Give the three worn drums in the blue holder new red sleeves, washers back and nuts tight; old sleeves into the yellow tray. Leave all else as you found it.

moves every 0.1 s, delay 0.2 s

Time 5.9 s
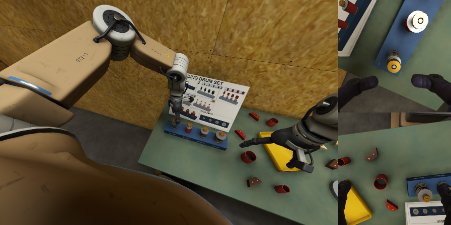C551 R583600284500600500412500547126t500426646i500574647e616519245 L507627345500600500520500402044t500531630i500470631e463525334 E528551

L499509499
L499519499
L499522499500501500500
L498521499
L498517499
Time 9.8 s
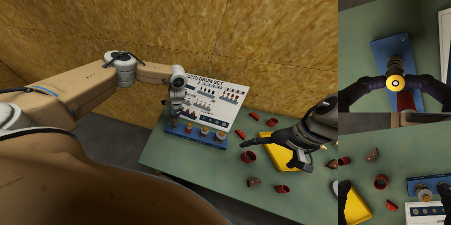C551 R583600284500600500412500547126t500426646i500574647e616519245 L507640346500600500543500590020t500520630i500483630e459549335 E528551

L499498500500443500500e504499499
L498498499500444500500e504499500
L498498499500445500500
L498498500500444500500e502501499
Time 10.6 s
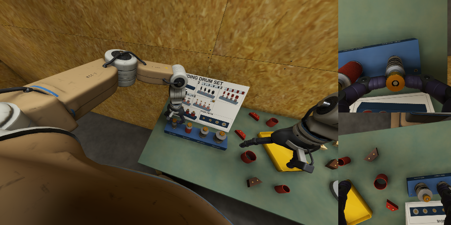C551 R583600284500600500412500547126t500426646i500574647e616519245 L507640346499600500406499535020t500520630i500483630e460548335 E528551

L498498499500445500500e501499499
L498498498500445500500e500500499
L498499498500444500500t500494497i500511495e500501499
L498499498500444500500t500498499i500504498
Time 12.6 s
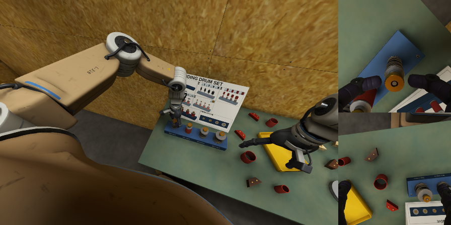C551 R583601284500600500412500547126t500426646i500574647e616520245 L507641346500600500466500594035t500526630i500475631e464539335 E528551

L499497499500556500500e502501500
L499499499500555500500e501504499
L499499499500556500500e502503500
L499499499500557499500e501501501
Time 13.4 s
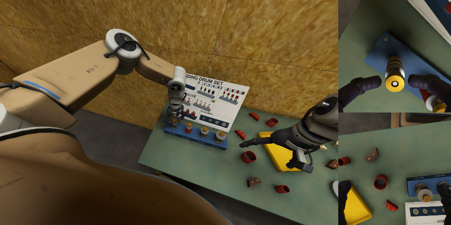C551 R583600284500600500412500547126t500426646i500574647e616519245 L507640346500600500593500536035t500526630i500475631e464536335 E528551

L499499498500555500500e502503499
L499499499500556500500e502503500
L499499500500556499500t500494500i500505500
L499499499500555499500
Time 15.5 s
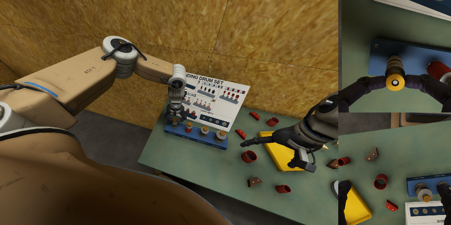C551 R583598284500600500412500547126t500426646i500574647e616519245 L507639346501600500600499499020t500519629i500483630e460541336 E528551

L499499499500444500500
L499499499500445500500
L499499499500444500500e504503499
L498499499499444500500e506498500
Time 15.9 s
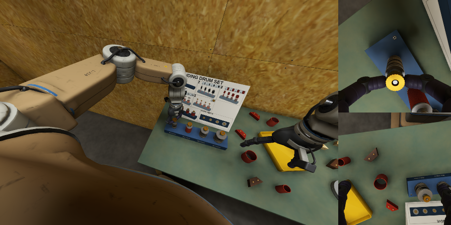C551 R583598284500600500412500547126t500426646i500574647e616519245 L507638346500600501568499573020t500519630i500483630e459546336 E528551

L498498499499444500500e503499499
L498498499500445500500e503501499
L498499499500445500500e505500500
L498499499500445500500
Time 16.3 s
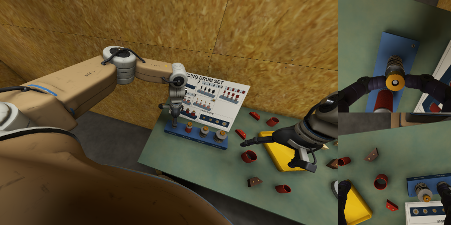C551 R583598284500600500412500547126t500426646i500574647e616519245 L507638346500600500492500600020t500519630i500483630e459546336 E528551

L498499499500444500500e503501499
L498499499500445500500e504498499
L498499499500444500500e502500499
L498499499500445500500e502500499
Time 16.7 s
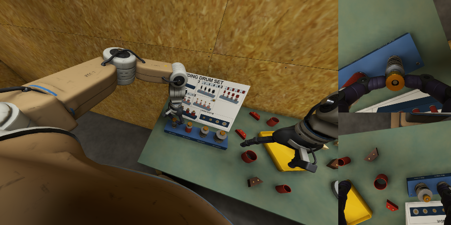C551 R583598284500600500412500547126t500426646i500574647e616518245 L507638346500600500422500562020t500519630i500483630e459547335 E528551

L498499499500445500500
L499499498500445499500e501501500
L499499498500444499500
L499498498500444500500t500496498i500508497e502500499
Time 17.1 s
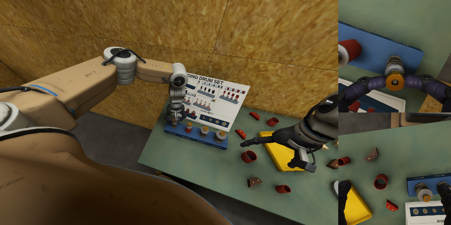C551 R583598284500600500412500547126t500426646i500574647e616519245 L507638346499600500400499495020t500519630i500483630e459547335 E528551

L499499498500443500500t500499499i500503499
L499499499500451500500t500501500i500499500
L499499499500490500500t500503500i500497500
L499499498500532500500t500505500i500495500
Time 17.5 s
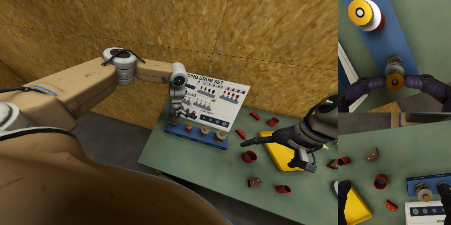C551 R583598284500600500412500547126t500426646i500574647e616519245 L507638346500600500444500417020t500520630i500482631e459548335 E528551

L499498498500552500500t500506500i500493500e506488500
L499498499500555499500t500503501i500494500
L499498499500555499500i500497500
L499498499500555500500
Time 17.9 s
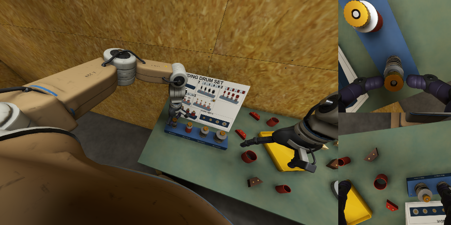C551 R583598284500600500412500547126t500426646i500574647e616519245 L507638345500600499434499425029t500524630i500478631e460546335 E528551

L500498499500556500500i500501500e508489498
L500499499500555500500
L499498499500556500500
L499499499500556500500e508488497
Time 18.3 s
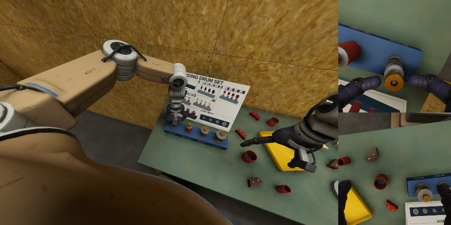C551 R583598284500600500412500547126t500426646i500574647e616519245 L507638346500600500400500508035t500526631i500474631e461542335 E528551

L499499499500555500500
L499498499500555500500
L499498499500555499500e503495499
L499498499500556500500e502501500
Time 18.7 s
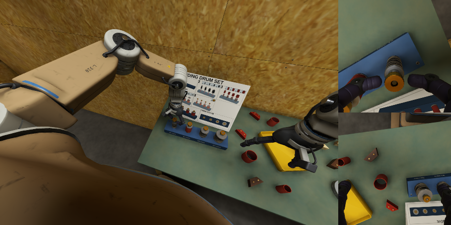C551 R583598284500600500412500547126t500426646i500574647e616518245 L507638346499600500439500579034t500526631i500475631e463536335 E528551

L498498499500557500500e501503501
L499499498500555500500
L499499499500556500500e503501499
L499499499500556500500e501504500
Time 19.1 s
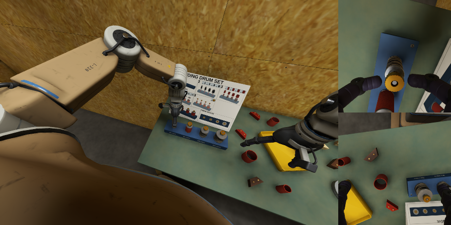C551 R583598284500600500412500547126t500426646i500574647e616518245 L507638346499600500506500600034t500526631i500475631e464535335 E528551

L499498499500556499500
L499499499500555499500e501500500
L499499499500555500500e501505500
L499499499500556500500e501505500
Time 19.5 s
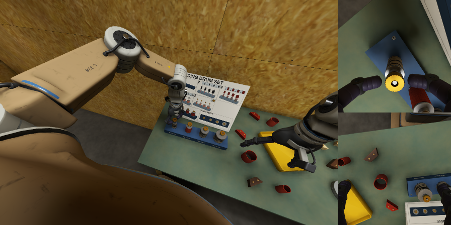C551 R583598284500600500412500547126t500426646i500574647e616518245 L507638346500600500584500554034t500526631i500475631e464534335 E528551

L499498499500556500500e502502500
L499498499500556499500e501500499
L499499498500556499500e501500500
L499499499501556500500t500495500i500505500
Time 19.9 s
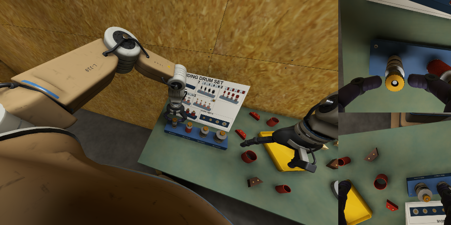C551 R583598284500600500412500547126t500426646i500574647e616518245 L507638346500600500597500475034t500526631i500475631e464535335 E528551

L499499499501556500500
L499498499500552500500i500505500
L499498499500532500500t500497500i500505500
L499498499500512500500i500505500
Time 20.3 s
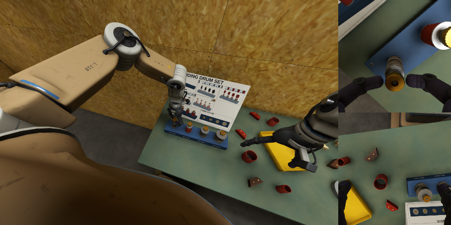C551 R583598284500600500412500547126t500426646i500574647e616518245 L507638346500600500546500411027t500522631i500478631e465532334 E528551

Lt500500499i500500499
Lt500500498i500504498
L499499499500495500500t500497497i500508496
L499499499500476500500t500495497i500511495
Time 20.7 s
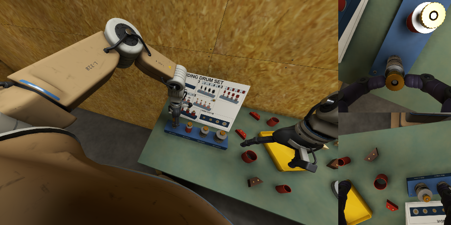C551 R583598284500600500412500547126t500426646i500574647e616518245 L507638346500600500519500402022t500520631i500481631e466531333 E528551

L499498499500456500500
L499498498500447500500t500493498i500510496
L499498498500445500500
L499498499500444500500
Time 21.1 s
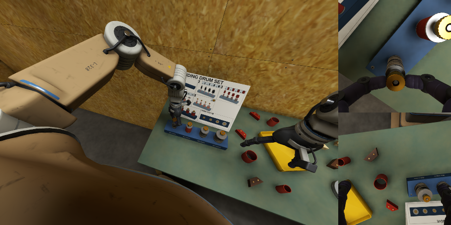C551 R583598284500600500412500547126t500426646i500574647e616518245 L507638346500600500551500414021t500520629i500483630e465533334 E528551

L499498499500444500500i500511495
L499499499501445500500
L499499499501444500500
L499498499500445500500
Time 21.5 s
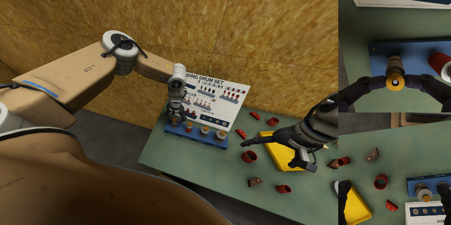C551 R583598284500600500412500547126t500426646i500574647e616518245 L507638346500600500598500478020t500519630i500483631e461538335 E528551

L499499499500443500500
L499499499500444500500
L499498499500445500500
L499498499500445500500e504505499
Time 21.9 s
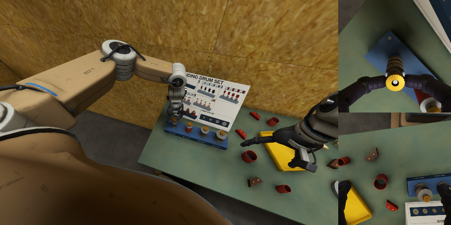C551 R583598284500600500412500547126t500426646i500574647e616518245 L507638346500600500582499558020t500519630i500483631e459543336 E528551

L499499499500444500500
L499499499500443500500e503501498
L498498499500443500500e504498499
L499498499500445500500
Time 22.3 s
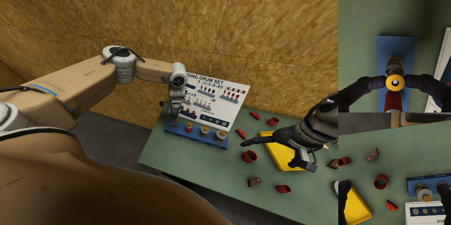C551 R583598284500600500412500547126t500426646i500574647e616518245 L507638346500600501514499599020t500519630i500483631e459546336 E528551

L498499499500444500500e502500499
L498499499500444500500
L498498499500444500500e501499499
L498499499500445499500e501498500
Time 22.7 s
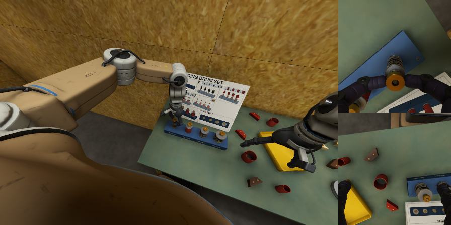C551 R583599284500600500412500547126t500426646i500574647e616518245 L507638346499600500436499577020t500519630i500483631e459547335 E528551

L498499499500445499500e501499500
L498498499500444500500e501500499
L498498499499443500500e501501499
L498499499500444500500e501500499
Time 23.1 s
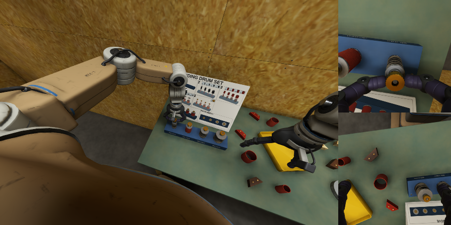C551 R583599284500600500412500547126t500426646i500574647e616519245 L507638346500600500401500516020t500519630i500483631e459546335 E528551

L499499498500445500500t500496498i500509496
L499498498500445500500t500499499i500503499
L498498498500452499500t500501500i500499500
L499499498500491499500t500503500i500497500
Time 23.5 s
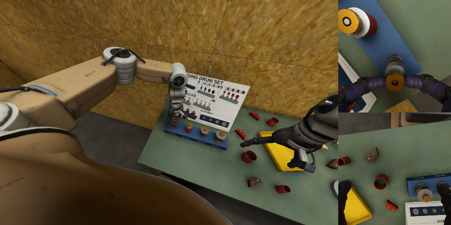C551 R583599284500600500412500547126t500426646i500574647e616519245 L507638346500600500422500437020t500519630i500483631e459547335 E528551

L499499499500532500500t500505500i500496500e506491500
L500498499500552500500t500506500i500493500
L500498498500555500500t500503500e507483499
L499499499500557500500i500497499
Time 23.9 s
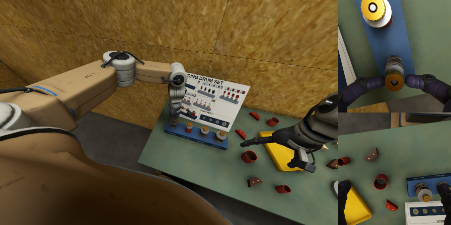C551 R583598284500600500412500547126t500426646i500574647e616518245 L507638346500600499442500419027t500523630i500479631e459548335 E528551

L499498499500557500500
L499498499500556500500
L499498499500556499500
L499499499500555500500
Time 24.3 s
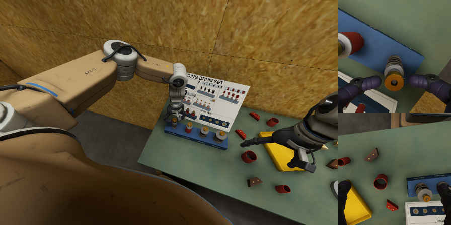C551 R583599284500600500412500547126t500426646i500574647e616518245 L507638346499600500401499488035t500526630i500475630e461542335 E528551

L499498499500555500500
L499498498500556500500e508488497
L499498499500557500500
L499499499500556500500e505497499
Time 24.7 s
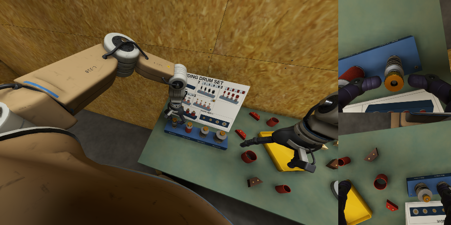C551 R583599284500600500412500547126t500426646i500574647e616519245 L507638346499600500424500565035t500526630i500475630e462538335 E528551

L499499499500556500500e502503501
L498499499500555500500
L499498499500555499500e501499499
L500498499500556499500e500502500
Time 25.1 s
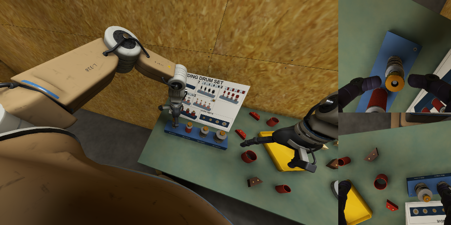C551 R583598284500600500412500547126t500426646i500574647e616518245 L507638346499600500498500600035t500526630i500475630e464535335 E528551

L499499499500556500500e501505501
L499499499500556500500
L499499499500557500500e502503500
L499498499501556500500e500504500
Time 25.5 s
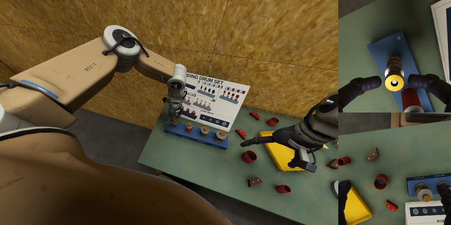C551 R583598284500600500412500547126t500426646i500574647e616518245 L507638346500600500563500577035t500526630i500475630e464535335 E528551

L498498499501556500500
L499498499500556500500e503500500
L499498498500555500500t500494500i500505500
L498500498500556500500e500504501
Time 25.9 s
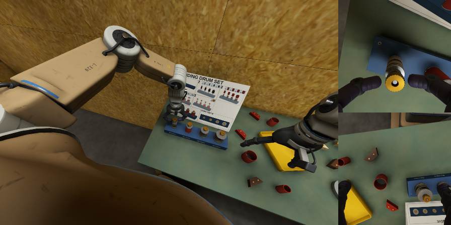C551 R583598284500600500412500547126t500426646i500574647e616518245 L507638346500600501600500494035t500526630i500475630e464534335 E528551

L499499499500553500500t500495500
L499499499500532500500i500505500
L499498499500513500500t500503500
Li500502501
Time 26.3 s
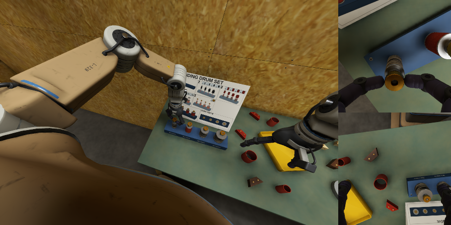C551 R583598284500600500412500547126t500426646i500574647e616518245 L507638345500600500565500424025t500520630i500479630e464534335 E528551

Lt500499499i500503499
Lt500495498i500506497
Lt500493497i500509495
L499498499500489500500
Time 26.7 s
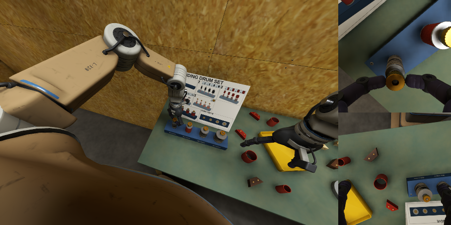C551 R583598284500600500412500547126t500426646i500574647e616518245 L507638346500600500556500417023t500521630i500482631e464533334 E528551

L499498499500468500500t500494498i500510496
L500498499500451499500
L499498499500445500500
L499499499500444500500
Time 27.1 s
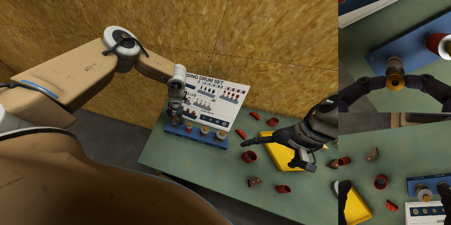C551 R583598284500600500412500547126t500426646i500574647e616518245 L507638346500600500578500438020t500519629i500482630e463535335 E528551

L499499499500444500500t500494497
L499498499500443500500
L499498499500444501500
L499499499500445501500
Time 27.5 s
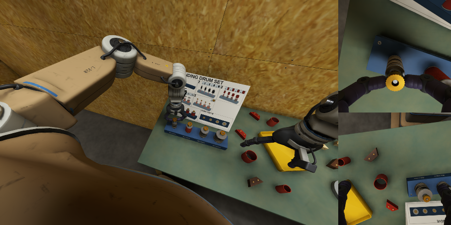C551 R583598284500600500412500547126t500426646i500574647e616518245 L507638346501600500599499516020t500519630i500483630e460540336 E528551

L499499499500445500500
L499498499500445500500
L499498499500443500500e503504499
L499498499500444500500e503499499
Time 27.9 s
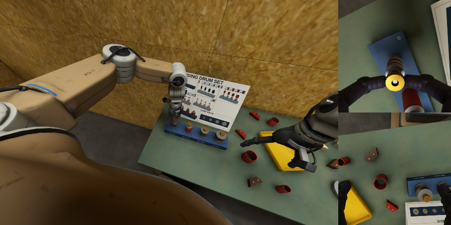C551 R583598284500600500412500547126t500426646i500574647e616518245 L507638346500600500564500577020t500519629i500483630e459545336 E528551

L499498499500444500500e502499499
L498499499500444500500e504500500
L498499499500444500500
L499498499500444500500e503500499
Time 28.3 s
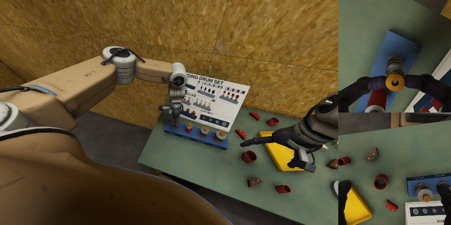C551 R583598284500600500412500547126t500426646i500574647e616518245 L507638346500600500476500597020t500519629i500483630e459546336 E528551

L499498499500443500500e504498499
L499498499500454500500e504496499
L498497499500477500500
L499495499500494500500e502494499
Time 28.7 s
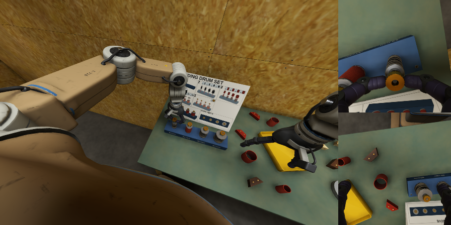C551 R583598284500600500412500547126t500426646i500574647e616518245 L507638346500600500413500549020t500519629i500483630e459546336 E528551

L499495499e504494500
L499495498e504494500
hold
hold
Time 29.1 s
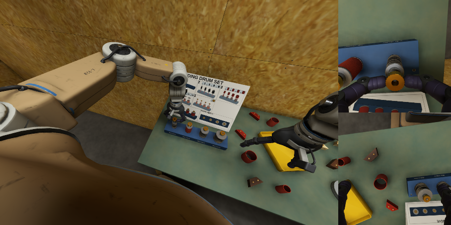C551 R583598284500600500412500547126t500426646i500574647e616518245 L507636346500600500407500538020t500519629i500483630e460543336 E528551

hold
hold
L499491498
L498483495e499487501
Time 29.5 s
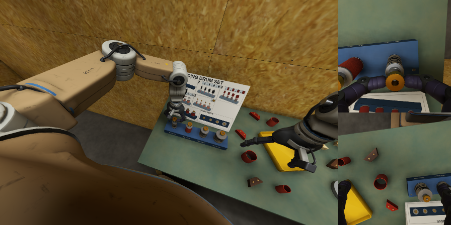C551 R583598284500600500412500547126t500426646i500574647e616518245 L507636346500600500408500538020t500519629i500483630e460543336 E528551

L497482487e499484502
L496487477e497489501
L495493464e499491501
L493498455e501494500
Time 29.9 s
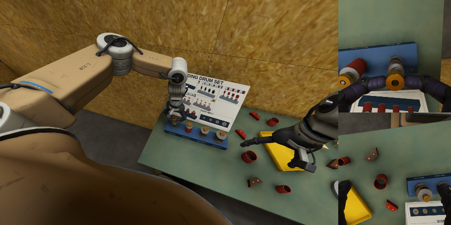C551 R583598284500600500412500547126t500426646i500574647e616518245 L506631343500600500408500538020t500519629i500483630e458538336 E528551

L492502451e503501499
L494506454e508509498
L495517462e511516496
L496527472
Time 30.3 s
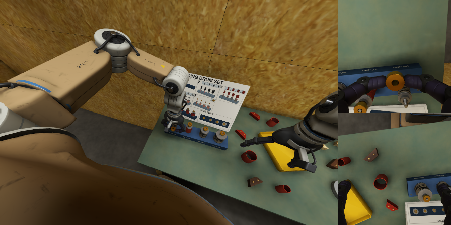C551 R583598284500600500412500547126t500426646i500574647e616518245 L504631324500600501408500538020t500519629i500483630e458536337 E528551

L498538485
L498546494
L498543498
L498538499
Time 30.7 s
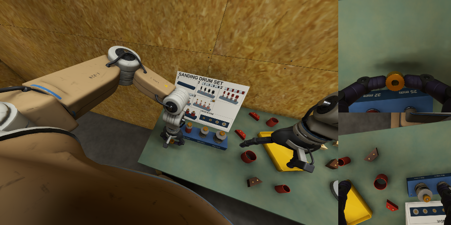C551 R583599284500600500412500547126t500426646i500574647e616519245 L503646314499600500408499538020t500519629i500483630e462546335 E528551

L499529500
L499520499
L499514499
L499509500
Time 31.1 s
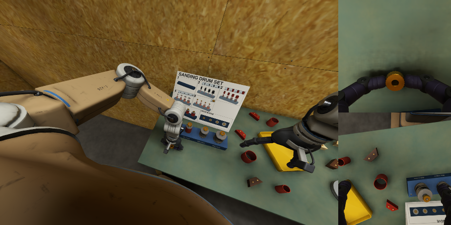C551 R583599284500600500412500547126t500426646i500574647e616519245 L502661314499600500408499538020t500519629i500483630e463558331 E528551

hold
hold
hold
L499499499t500497499i500505498
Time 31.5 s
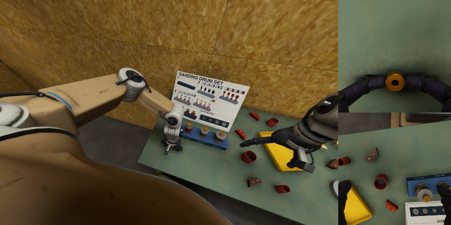C551 R583599284500600500412500547126t500426646i500574647e616519245 L502665314500600500408500538020t500519629i500483630e463561330 E528551

Lt500500499i500501500
Lt500502500i500498500
Lt500504500i500496500
Lt500507501i500492500
